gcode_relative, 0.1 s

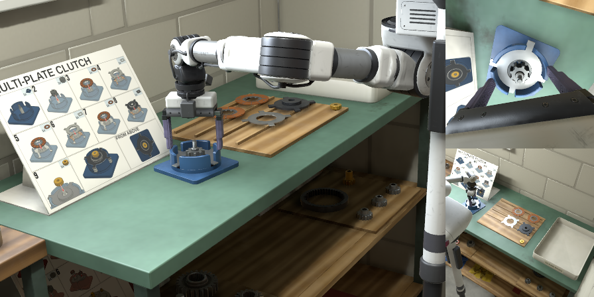R 689 196 62, 0 0 -100, -91 -42 0, 109. Base. Camera -336 1479 649, 56 -76 -35, -82 -58 -6

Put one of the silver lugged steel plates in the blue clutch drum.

G91 G1 X0.0 Y0.0 Z0.0 A0.0 B0.0 C0.0 S110.0
